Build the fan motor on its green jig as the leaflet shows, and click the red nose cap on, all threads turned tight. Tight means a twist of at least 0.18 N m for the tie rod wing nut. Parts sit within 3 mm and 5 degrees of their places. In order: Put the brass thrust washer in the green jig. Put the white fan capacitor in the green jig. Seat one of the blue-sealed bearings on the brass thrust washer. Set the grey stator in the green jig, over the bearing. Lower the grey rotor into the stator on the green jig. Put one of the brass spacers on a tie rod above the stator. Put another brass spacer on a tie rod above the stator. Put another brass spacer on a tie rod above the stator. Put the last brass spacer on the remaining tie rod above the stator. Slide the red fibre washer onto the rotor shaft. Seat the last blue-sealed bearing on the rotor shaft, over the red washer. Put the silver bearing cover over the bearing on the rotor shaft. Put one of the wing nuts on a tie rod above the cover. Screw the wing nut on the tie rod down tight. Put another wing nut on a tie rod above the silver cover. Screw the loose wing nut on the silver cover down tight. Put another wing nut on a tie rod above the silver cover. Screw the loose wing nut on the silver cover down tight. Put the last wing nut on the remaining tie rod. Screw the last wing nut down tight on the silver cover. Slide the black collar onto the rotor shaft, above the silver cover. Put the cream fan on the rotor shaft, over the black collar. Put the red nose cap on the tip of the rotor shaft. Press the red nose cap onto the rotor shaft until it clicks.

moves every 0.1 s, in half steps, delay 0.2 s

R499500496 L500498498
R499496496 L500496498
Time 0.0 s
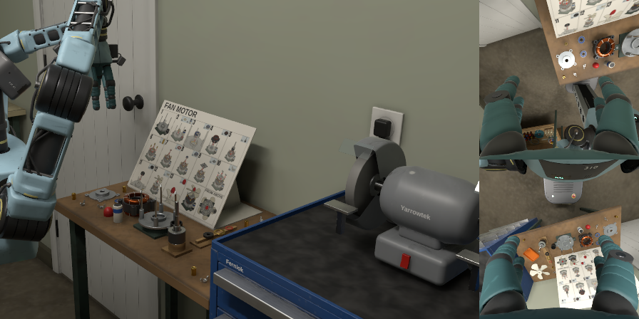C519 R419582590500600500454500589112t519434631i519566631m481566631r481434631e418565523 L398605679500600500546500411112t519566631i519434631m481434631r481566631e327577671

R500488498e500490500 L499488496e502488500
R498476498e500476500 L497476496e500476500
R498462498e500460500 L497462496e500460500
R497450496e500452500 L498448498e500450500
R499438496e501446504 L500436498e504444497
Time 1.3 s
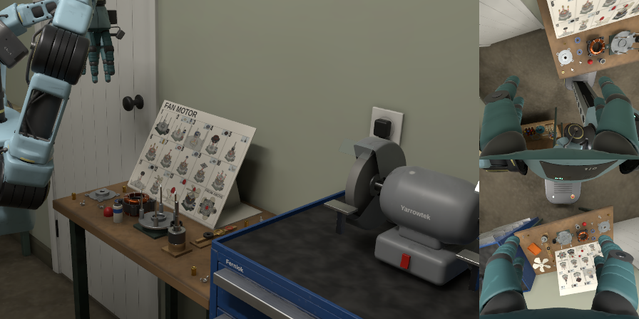C519 R419562590500600500454500589112t519434631i519566631m481566631r481434631e417546524 L398585679500600500546500411112t519566631i519434631m481434631r481566631e328558671

R498446498e506446501 L497444496e500444500
R499444496e502444500 L497444496e500444500
R499442496e498444500 L497442496e502444500
R499442496e496442501 L499440496e502444500
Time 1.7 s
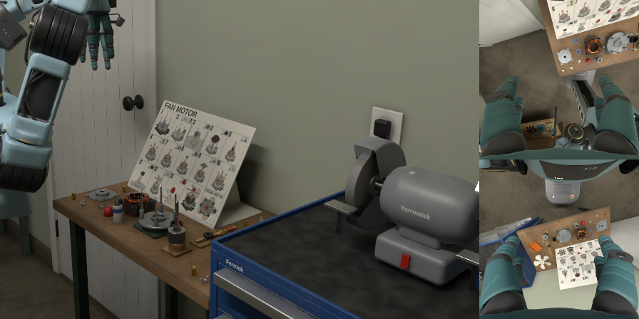C519 R419553590500600500454500589112t519434631i519566631m481566631r481434631e418537524 L398576679500600500546500411112t519566631i519434631m481434631r481566631e328549671

R497442496e498444500 L500442498e502444500
R497444496e502444500 L500444498e502444500
R497444496e500444500 L500444498e500444500
R499448496e506446499 L499446496e500446500
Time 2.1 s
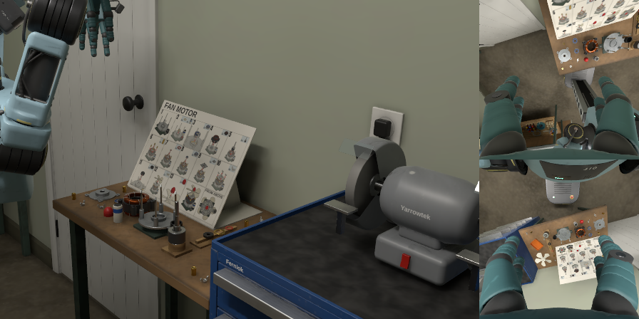C519 R419544590500600500454500589112t519434631i519566631m481566631r481434631e417528524 L398566679500600500546500411112t519566631i519434631m481434631r481566631e328539671

R499454496e507448495 L497454496e498448502
R499468496e507458495 L497466496e497460505
R499482496
hold
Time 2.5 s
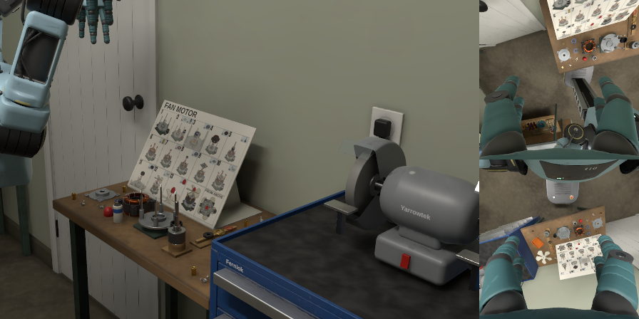C519 R419535590500600500454500589112t519434631i519566631m481566631r481434631e418519524 L398558679500600500546500411112t519566631i519434631m481434631r481566631e328530671

hold
hold
R511524490500512500500e522508487
R522552483500526500500e546520471
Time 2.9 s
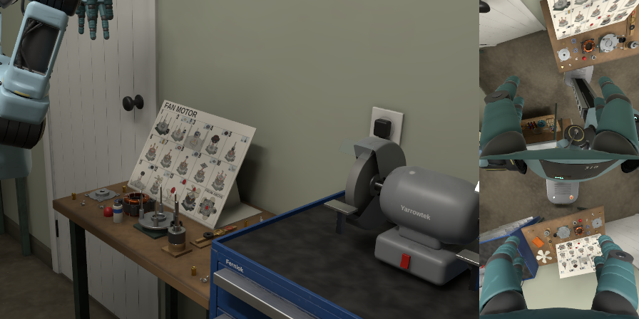C519 R419533590500600500454500589112t519434631i519566631m481566631r481434631e418516523 L398556679500600500546500411112t519566631i519434631m481434631r481566631e327528671

R539584474500540500500e572536455
R550606469502550500500e584552448
R558618466502556500500e579558444
R558624466502560500500e562554441
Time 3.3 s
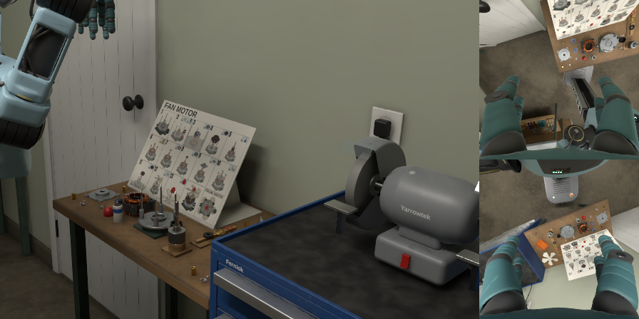C519 R423542587500600500468500595112t519434631i519566631m481566631r481434631e424518519 L398556679500600500546500411112t519566631i519434631m481434631r481566631e327527671

R558624466500560500500e544546441
R555626464500560500500e532542443
R555626464500560500500e527540448
R555626464500560500500e524540452
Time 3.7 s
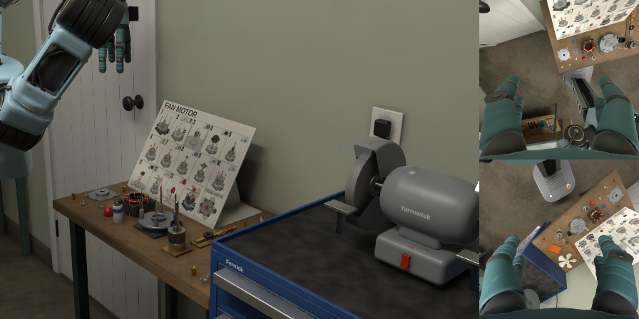C519 R433562582500600500501500600112t519434631i519566631m481566631r481434631e435527510 L398555679500600500546500411112t519566631i519434631m481434631r481566631e327527671

R558626466500560500500e520540459
R558626466500560500500e521540463
R558626466500560500500e524544468
R558626466500560498500e532556469
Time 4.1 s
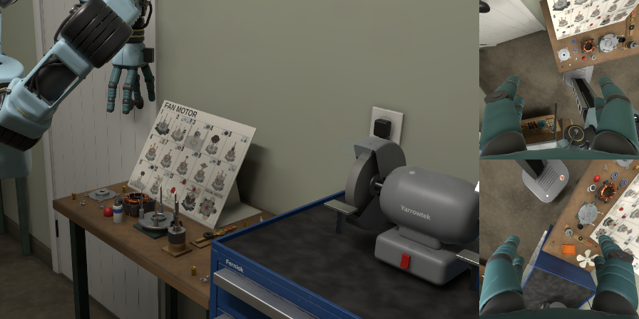C519 R444586576499600500539500592112t519434631i519566631m481566631r481434631e440536500 L398556679500600500546500411112t519566631i519434631m481434631r481566631e327527671

R556626466500560498500
R558626466500560498500e533566475
R556624466500560498500e535578477
R556620468500558498500e533582477
